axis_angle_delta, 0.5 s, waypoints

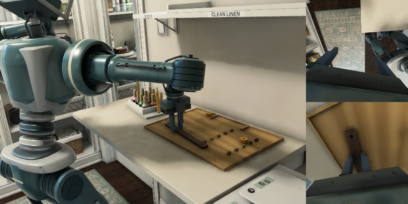R 309 -364 22, -1 -1 -100, 87 -49 0, 23. L 290 282 231, 0 0 -100, -64 -77 0, 110. Base. Camera -594 -876 483, 78 53 -32, 54 -84 -8

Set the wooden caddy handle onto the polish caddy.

right position: 0.5 1.4 4.0; gripper: 0.0
left position: 0.0 0.0 0.0
